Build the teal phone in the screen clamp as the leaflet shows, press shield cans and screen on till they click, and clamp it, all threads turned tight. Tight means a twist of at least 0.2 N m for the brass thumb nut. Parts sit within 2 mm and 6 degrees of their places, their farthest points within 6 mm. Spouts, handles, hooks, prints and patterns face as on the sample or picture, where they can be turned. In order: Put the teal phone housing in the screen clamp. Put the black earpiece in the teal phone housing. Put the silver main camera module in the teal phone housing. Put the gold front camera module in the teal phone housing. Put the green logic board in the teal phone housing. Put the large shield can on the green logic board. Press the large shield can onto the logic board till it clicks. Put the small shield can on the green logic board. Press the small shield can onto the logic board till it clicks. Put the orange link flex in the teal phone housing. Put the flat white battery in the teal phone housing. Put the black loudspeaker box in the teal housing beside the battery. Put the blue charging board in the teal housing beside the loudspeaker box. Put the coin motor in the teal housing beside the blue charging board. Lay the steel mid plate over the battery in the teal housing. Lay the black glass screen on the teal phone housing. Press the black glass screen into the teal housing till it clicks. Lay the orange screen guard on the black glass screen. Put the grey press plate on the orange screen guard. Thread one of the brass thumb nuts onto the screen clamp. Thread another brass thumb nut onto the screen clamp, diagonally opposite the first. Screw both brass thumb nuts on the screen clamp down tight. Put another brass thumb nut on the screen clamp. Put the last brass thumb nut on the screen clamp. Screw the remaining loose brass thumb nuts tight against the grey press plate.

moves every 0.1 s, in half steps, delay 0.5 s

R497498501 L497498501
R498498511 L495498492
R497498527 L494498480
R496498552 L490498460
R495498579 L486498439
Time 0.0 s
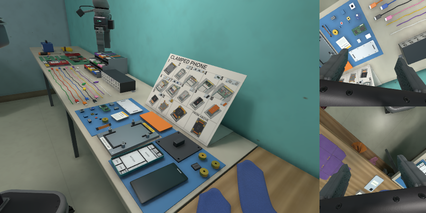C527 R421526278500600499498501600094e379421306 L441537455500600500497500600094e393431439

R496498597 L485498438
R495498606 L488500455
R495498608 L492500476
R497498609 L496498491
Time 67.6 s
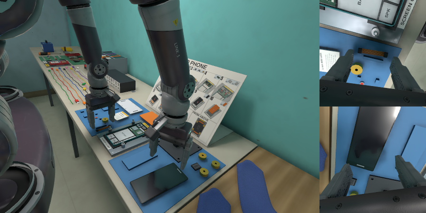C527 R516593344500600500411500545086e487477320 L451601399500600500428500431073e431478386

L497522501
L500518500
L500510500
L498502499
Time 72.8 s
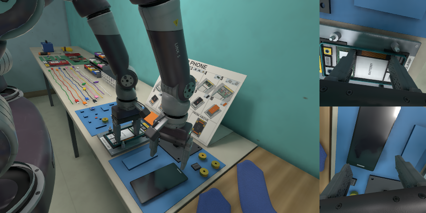C527 R516593344500600500411500545086e487477320 L480601381500600500422500437067e445484372

L461506596502494501500
L468512581502494501500
L474518564
L483522541503496499500
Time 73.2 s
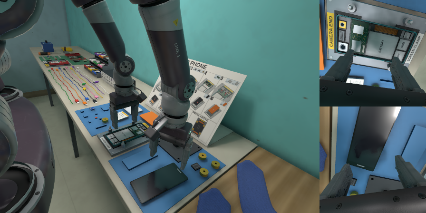C527 R516593344500600500411500545086e487477320 L473594397501600499425500434074e437479383

L488524523
L494516510
hold
hold
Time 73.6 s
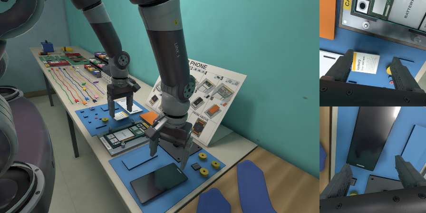C527 R516593344500600500411500545086e487477320 L466596416500600499428500430074e434482394

hold
hold
R502492501500510500500 L499504497
R508484503500526500460 L499510497
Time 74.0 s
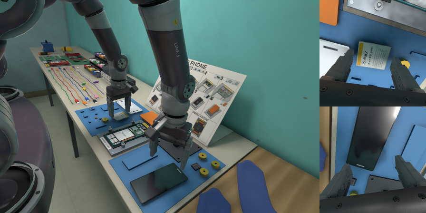C527 R516593344500600500411500545086e487477320 L464600421501600500429501429074e434484396

R519484507500550500460 L498514499
R527488510500572500460 L498514499
R530494512500582500488 L500508500500500500500
R530496512500584500500 L500500500500500500485
R531498510500586500500
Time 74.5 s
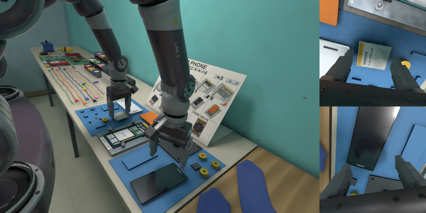C527 R516592344500600500413500550086e486477319 L464601421501600500429501429074e435485397

R533498511501588498500
R530498512499588497500
R530498512500586500500
R530500512500586500500
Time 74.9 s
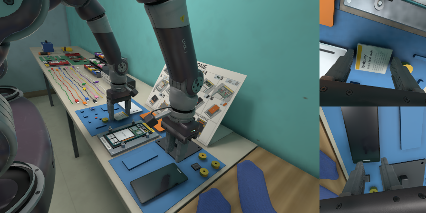C527 R522590346500600500451500587034e489478320 L464604421500600500429500429072e436487397

R530502512500586500500 L499496497
R529508511501580498500 L500486496
R527516510501572498500 L502472489
R521526508501558498500 L508460465500504500500
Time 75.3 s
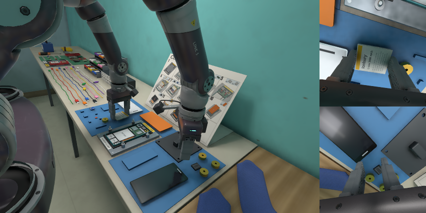C527 R528590349501600500507500600034e492480321 L464604421500600500429500429063e435487397

R514532504501542498500 L517458440500506500500
R506534502501524498500 L524470421499506502500
R503532499500512500500 L526484410499508502500
R502518501 L526498407498508499500
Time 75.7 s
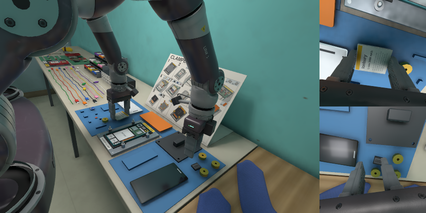C527 R536592352500600500569500572034e497486323 L464602420501600500429501429063e435484396

L528504411498506499500
L521512426497506501500
R497498498 L516518441498506499500
L510524461
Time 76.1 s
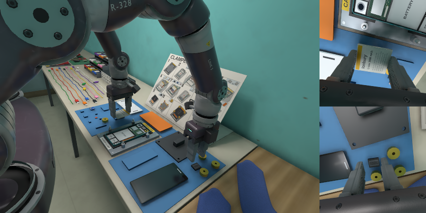C527 R539599353500600500586500551034e500492325 L469595407500600501426501432063e436479385

L504524479
L500514493
hold
L498498499
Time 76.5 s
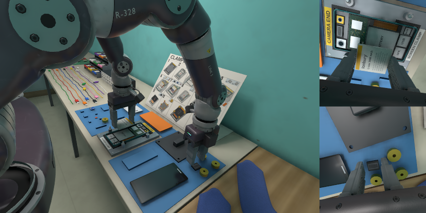C527 R539601353500600500587500550034e500492326 L474596390500600501423500436063e440480376

hold
hold
hold
R499508502 L498502499
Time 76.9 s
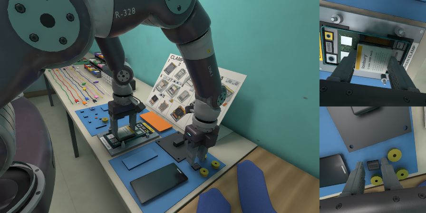C527 R539601353500600500587500550034e500492326 L476600386501600500423501437063e442482375

R499516502 L497506498
R498520499 L497508501
R498518499 L497506501
R498510499 L498504499
R498502499501500498488 L498500499500502500510
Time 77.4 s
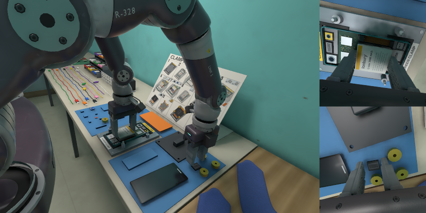C527 R539601353500600500587500550034e501493326 L476601386501600500423501437063e442482375

L498498499500502500504
L498498499500500500500
hold
R497496501500500500496 L497496501
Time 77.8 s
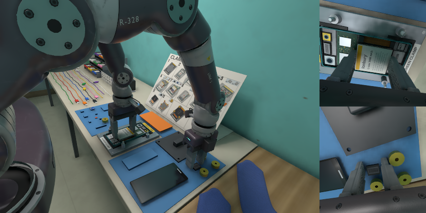C527 R539605353500600500587500550034e502495326 L476602386501600500423501437063e443483376

R494482501500498500500 L492482505
R488468504500494500500 L485468512
R465458511500480500500 L462460533
R442456517500464500500 L439460556500500500460
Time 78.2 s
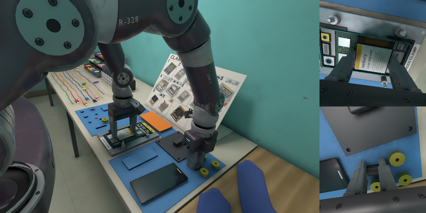C527 R539605353501600500587499550025e502495326 L476602386500600500422500437067e443484376

R424466523500454500500 L423472572500500500460
R418482524499450502500e472484506 L417486578500500500471e460480548
R417492526499448502500e458482518 L417496578e479490529
R417498526500448500500 L419500579
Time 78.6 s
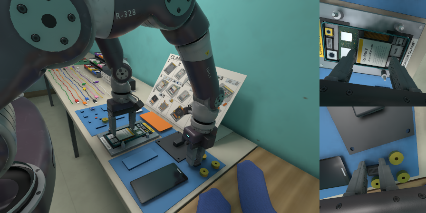C527 R536600354501600501583499556025e498491326 L472597389501600500422501437067e438479377

R416500525500448500500 L417500578
R416498525499446502500 L415500579
R416498525501446503500 L416504577
R416500525501448503500 L421508573502500504500
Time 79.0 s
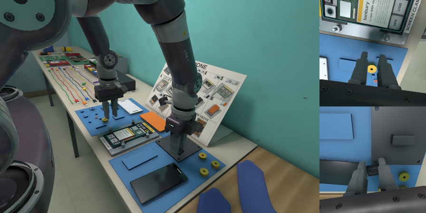C527 R520595360501600500558499582025e488484329 L455593405501600500422501437018e428474387

R417500526500448500500 L435514561
R417500526500448500500 L448520548
R418498524501448503500 L466526531
R418498524501448503500 L480528516
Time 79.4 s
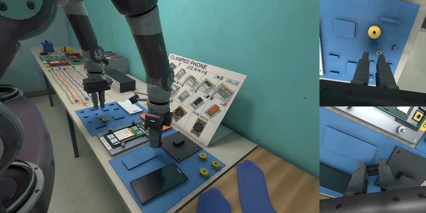C527 R502595366501600500521500598025e478481333 L438594423502600499422501437018e418474397

R418502524501448503500 L491518506
R418506524502448501500
R431508520502456501500
R445512515500466500500
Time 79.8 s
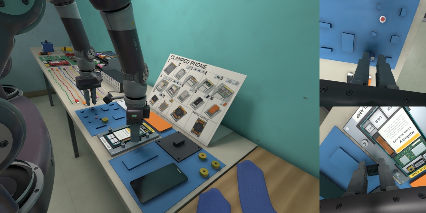C527 R486595371501600500488500599025e471480336 L427597433500600499422500437018e413476404

R462518511499476502500
R477522507501484503500
R489514502
hold
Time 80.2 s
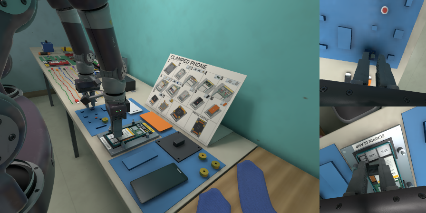C527 R468597377501600500449500586025e459481340 L425600434500600500422500437018e412480408

R499498497
hold
hold
hold
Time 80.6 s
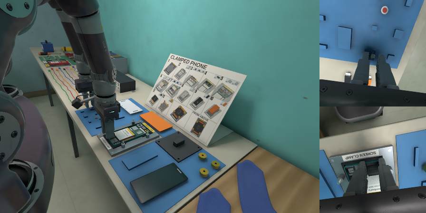C527 R462601379500600500438500579025e456484343 L425601435500600500422500437018e412480408

hold
R502498497 L502498497
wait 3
R499502497 L499498497
R500504496
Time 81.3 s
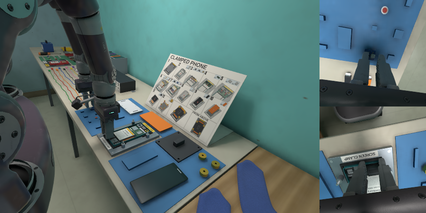C527 R462600379500600500438500579025e456484343 L425601434500600500422500437018e413480408

R500502496501498498500
hold
R498498499500500500500
hold
hold
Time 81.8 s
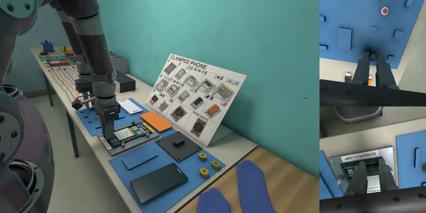C527 R462601379500600500438500579025e456484343 L425601434500600500422500437018e413480408

hold
R501498498500500500513
hold
R499500497
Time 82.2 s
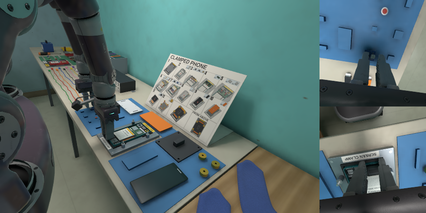C527 R462601379500600500438500578025e456484343 L425601434500600500422500437018e413480408

hold
hold
hold
hold
hold
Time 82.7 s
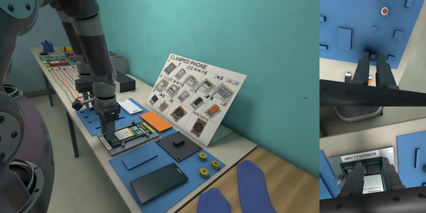C527 R462601379500600500438500578038e456484343 L425601434500600500422500437018e413480408

R503482495 L499504497
R508464491500498500500 L499510497
R530450479500494500500 L501512498500502500500
R553446465500488500500 L502512497
R572458453500484500500 L502506497501502498500
R582476445500480500500 L499500497501502498489
R587490441500480500500
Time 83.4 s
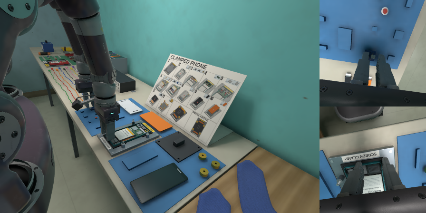C527 R463599379500600500438500578038e456482341 L425601434500600500422500437018e413481408

R590496441499480497500
R590498441499480497500
R590500441498478499500
R590502441498478499500
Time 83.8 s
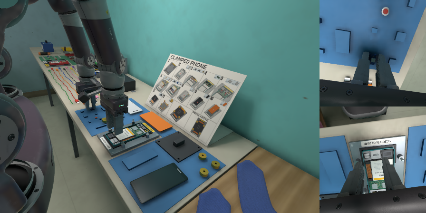C527 R475590371500600501430499572038e464475332 L426604434500600500421500438018e413482409

R587504441499480497500 L499496497
R575506448499484497500 L503482492500500500497
R562510459498486499500 L511466483500500500505
R543516470498490499500 L528460456
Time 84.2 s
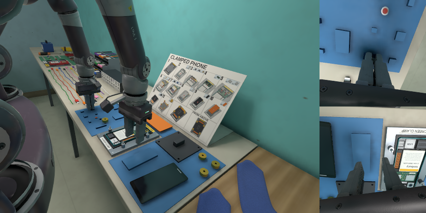C527 R494589359500600501420499560038e474474325 L426604434501600500421501439007e413482409

R527518479499494497500 L547462430
R515512488499496497500 L559474414500498500500
L563486408
L563496405
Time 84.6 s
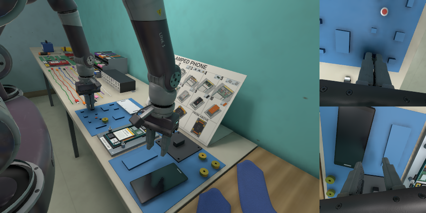C527 R511590347500600501413499549038e483475320 L426601433501600500421501439007e413479407

L563498405
L563500405
L563500405
L563500405497498498500
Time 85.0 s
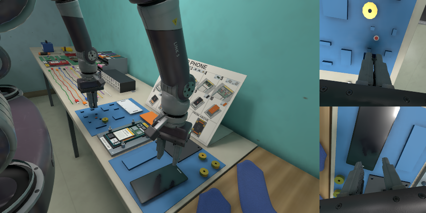C527 R516593344500600500411500545038e486477319 L435595421500600501421501438007e418474397

L562500406
L557506413
L549516427
L533526452
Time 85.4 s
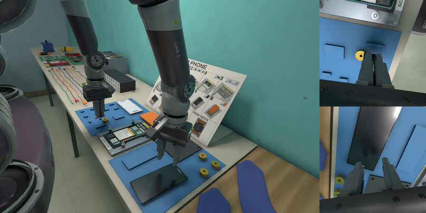C527 R516593344500600500411500545038e486477320 L451595398500600502422501438007e429473381

L515530476
L504520490
hold
hold
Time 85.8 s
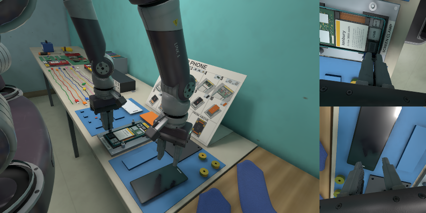C527 R516593344500600500411500545038e486477320 L464596379500600501422501437007e436475370

hold
hold
hold
R496498502 L499498502
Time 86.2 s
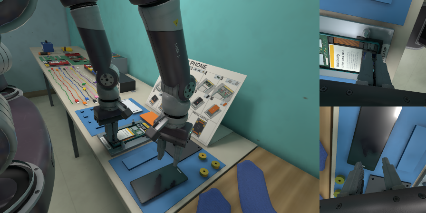C527 R516593344500600500411500545038e486477320 L467601374500600500422500437007e440479369

hold
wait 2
L498502499
L498504499
hold
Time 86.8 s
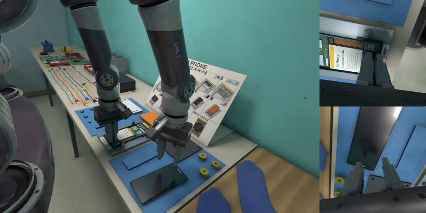C527 R516593344500600500411500545038e486477320 L467600374501600500422500437007e440479369

L497500501
hold
hold
hold
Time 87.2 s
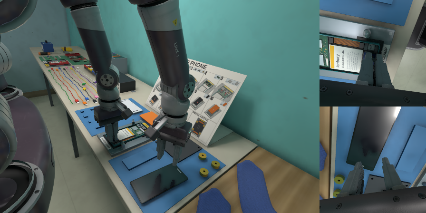C527 R516593344500600500411500545038e486477320 L467601374501600500422500437007e440479369

L498498499
hold
hold
L497500498
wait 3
L498500499500500500513
hold
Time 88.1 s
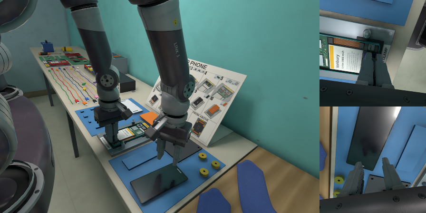C527 R516593344500600500411500545038e486477320 L467601374501600500422500437007e440479369

hold
hold
hold
hold
hold
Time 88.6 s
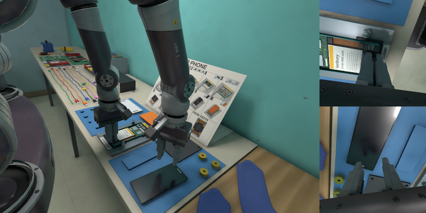C527 R516593344500600500411500545038e486477320 L467601374500600500422500437020e440479369

hold
L495484504
L489470514500498500500
L473464539500492500500
L455466564500486500500
L444476578502484501500
L439488585502484501500
